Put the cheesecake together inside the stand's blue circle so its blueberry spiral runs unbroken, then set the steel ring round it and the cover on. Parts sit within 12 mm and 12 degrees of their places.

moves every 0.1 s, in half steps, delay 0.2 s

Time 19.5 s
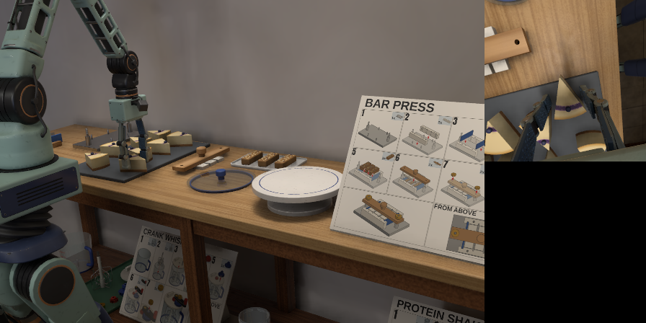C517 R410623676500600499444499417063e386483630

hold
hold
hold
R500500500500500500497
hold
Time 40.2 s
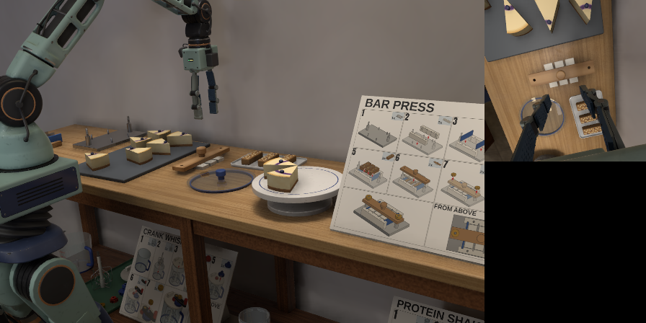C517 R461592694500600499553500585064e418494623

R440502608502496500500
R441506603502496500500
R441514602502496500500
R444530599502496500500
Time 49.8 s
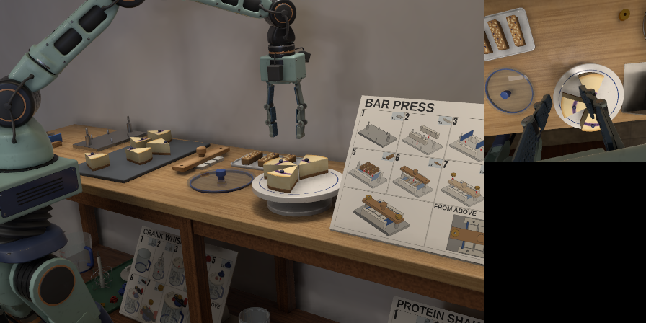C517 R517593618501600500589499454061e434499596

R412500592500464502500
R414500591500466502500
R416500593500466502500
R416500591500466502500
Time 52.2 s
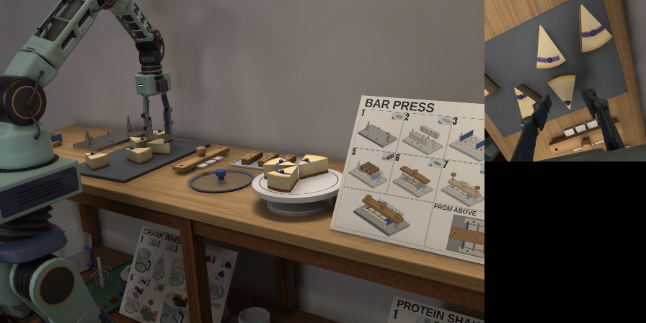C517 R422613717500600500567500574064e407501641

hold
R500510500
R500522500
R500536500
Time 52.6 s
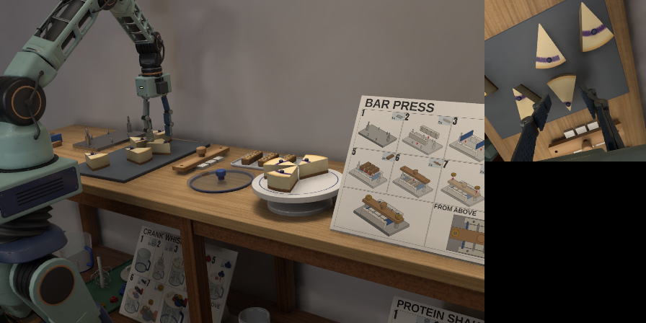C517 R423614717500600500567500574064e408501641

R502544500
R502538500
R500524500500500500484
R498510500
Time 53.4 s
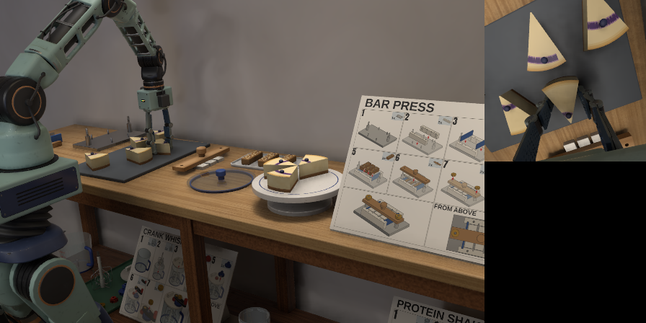C517 R423624717500600500567500574048e409506644

R500500500500500498495
hold
R500500500500500500500
hold
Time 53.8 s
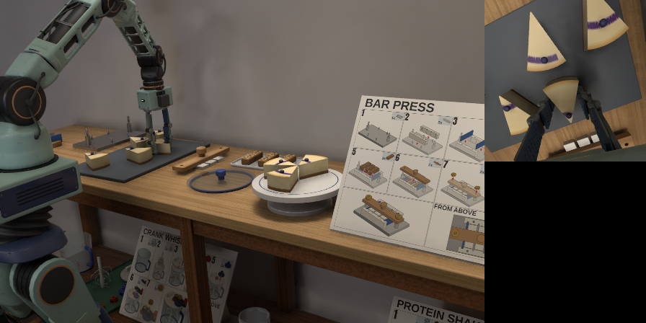C517 R423624717500600500567500574046e409506644

hold
hold
R500500500500500500497
hold
hold
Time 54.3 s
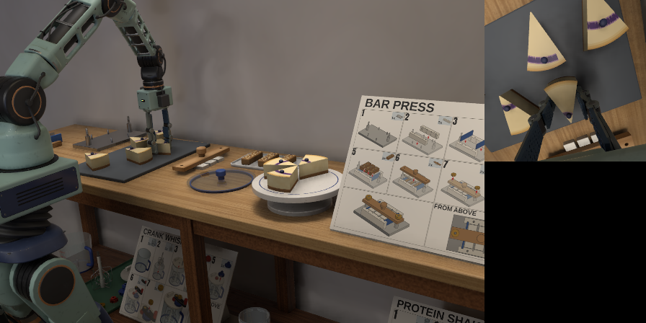C517 R423624717500600500567500574044e409506644

hold
hold
hold
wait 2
R500484500
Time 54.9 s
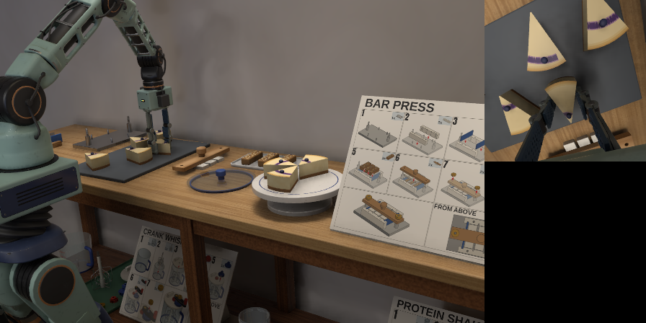C517 R423624717500600500567500574042e409506644

R500462500
R500432500
R503410497500502500500
R513402485500510500500
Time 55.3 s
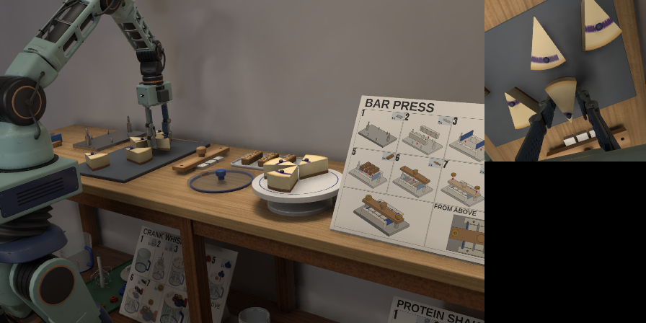C517 R423619717500600500567500574042e408504643

R526406470500520500500e496456454
R545424445500536500500
R565446424498552500500
R576470409498562502500
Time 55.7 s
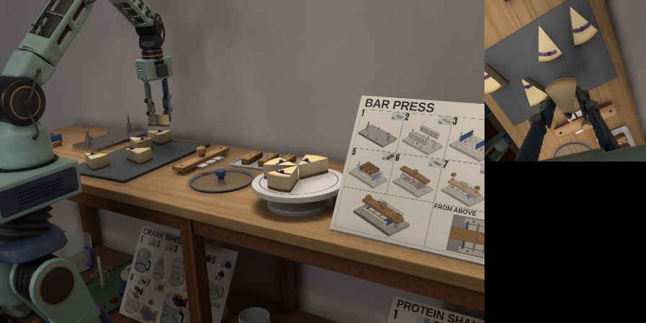C517 R428596710501600501578499562042e406492631

R581486404500566502500
R584496399500568500500
R583498397498568500500
R582500399498566500500
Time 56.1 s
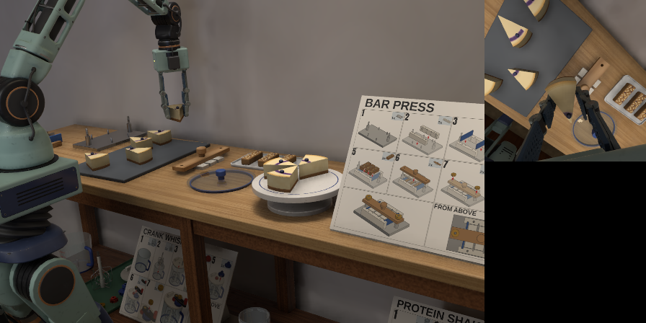C517 R444592692500600501597500524042e406486622

R584500399498568498500
R586498399498568498500
R584500399500568500500
R584500399500568500500
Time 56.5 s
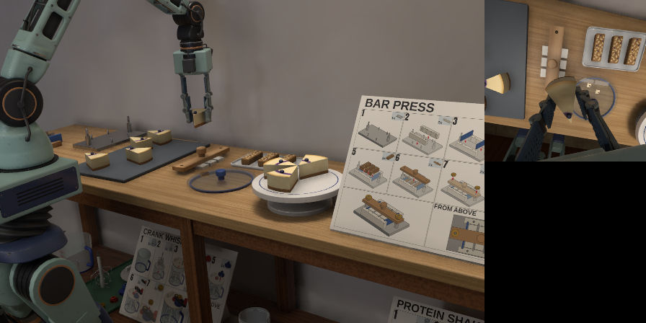C517 R462592670500600500596500474042e408483614

R584500399498568500500
R584500399498568500500
R586500399500568498500
R585498397500568498500
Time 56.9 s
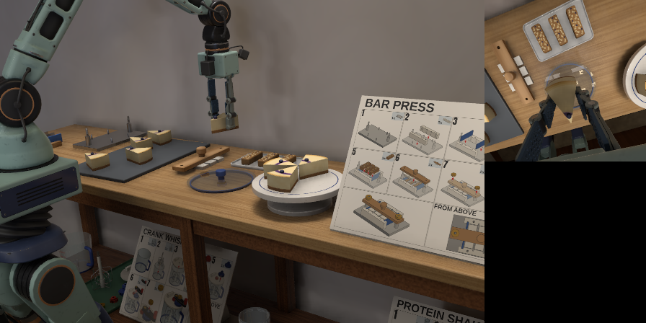C517 R483592646499600500566501425042e414484607

R584498399500568498500
R586500399498568498500
R584500399498568500500
R582500399500568500500
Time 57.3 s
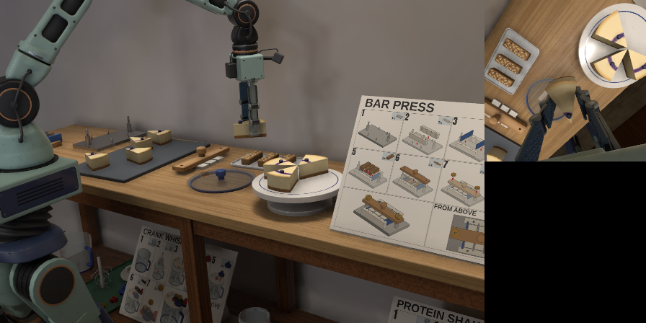C517 R499592626500600500526500403042e420488604

R584502399500568498500
R582504401500566498500
R579506406500564498500
R571514414498556498500
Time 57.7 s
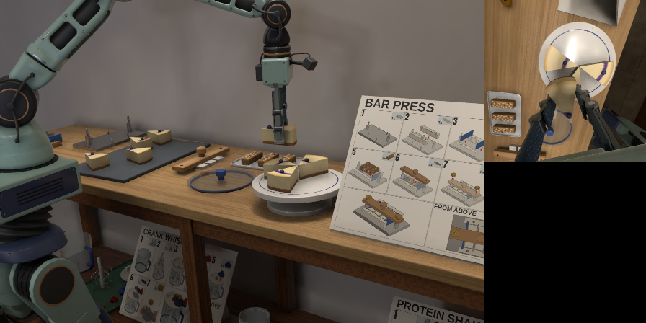C517 R520592602499600500469500405042e435501598

R561524427498548498500
R542528451500532498500
R521524477500516498500
R506514492
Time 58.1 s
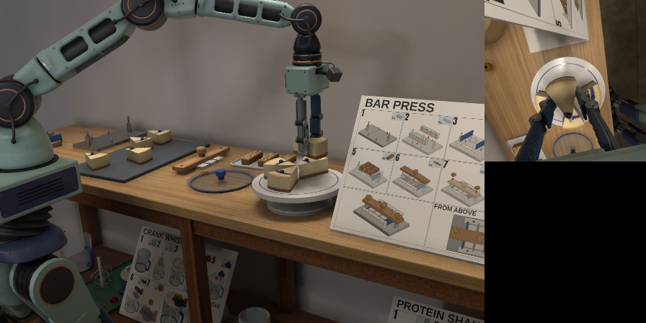C517 R533597587499600500438499421042e446516591

hold
R500500500500500498500
hold
hold
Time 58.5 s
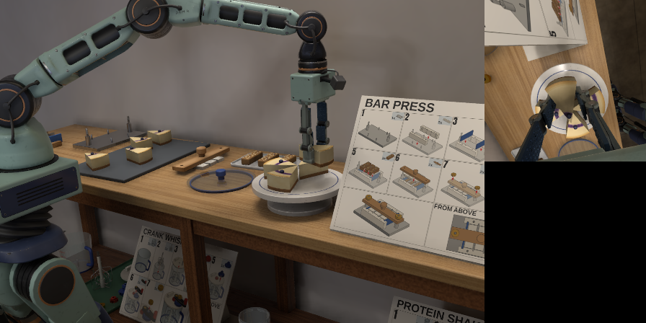C517 R533599586499600500436500423042e447517591

R500510500
R500522498500498500500
R498538498
R498546500
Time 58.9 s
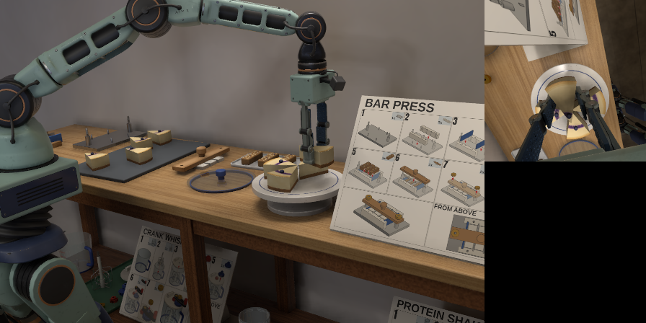C517 R533601586500600500437500423042e447517591

R498542502
R498534502
R498524502
R497516503500500500519
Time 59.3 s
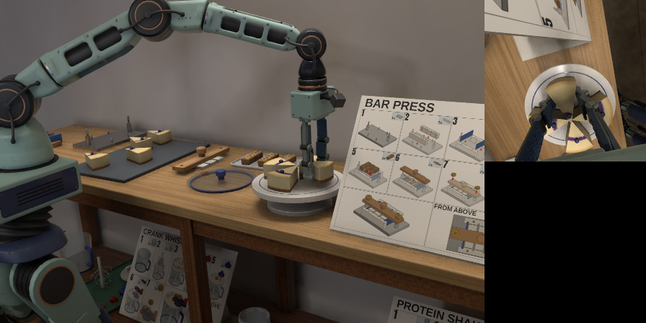C517 R533609586500600500437500422042e448519591

R498508500
hold
hold
hold
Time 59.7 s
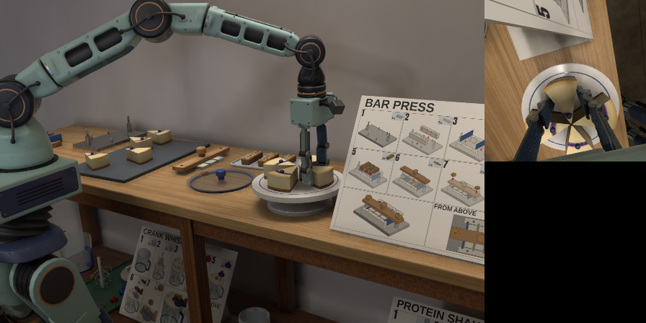C517 R533613586500600500437500422061e448520592

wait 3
R500482500
R500462500
R500434502
R494418508
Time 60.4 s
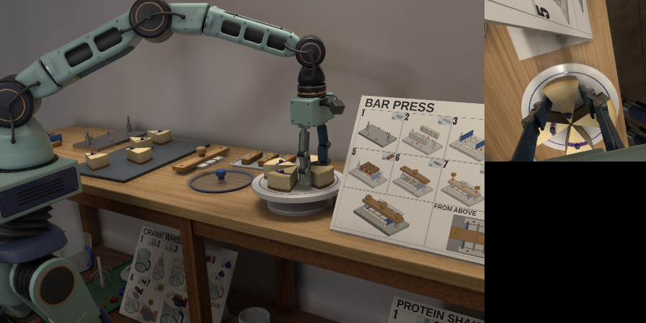C517 R533610586500600500437500422061e447519591

R471426533
R445448564500500500503
R427472584
R418486592500502500500
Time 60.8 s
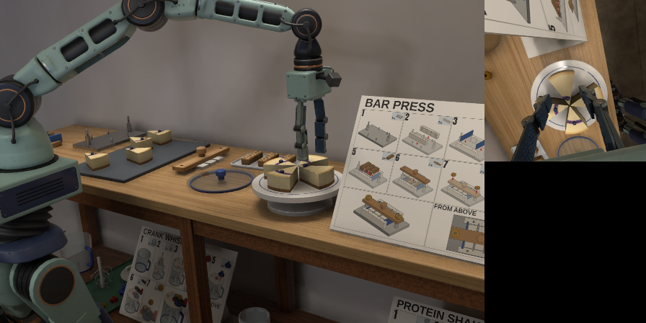C517 R530596589500600500437500423061e443511593

R415496595
R413498597500502502503
R415500595
R415500595
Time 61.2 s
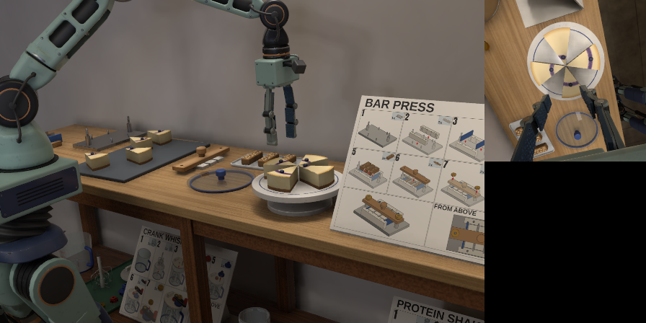C517 R511592611501600500436501423066e425493605

R415500595498502502500
R415500597
R415500597e451476519
R415498597500502500504
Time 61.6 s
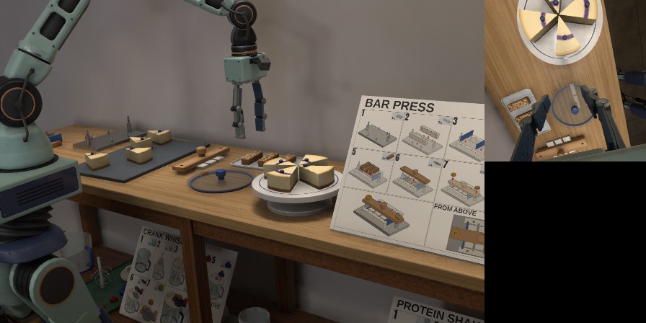C517 R494592629501600500435500424067e416487611

R417498595
R415500597
R414500599
R413500597502502502500
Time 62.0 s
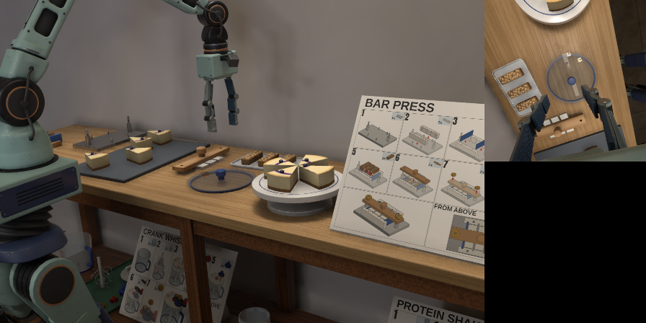C517 R473592652501600499434500425071e402482617

R415500597
R415500597
R415500597
R415500597500502500500
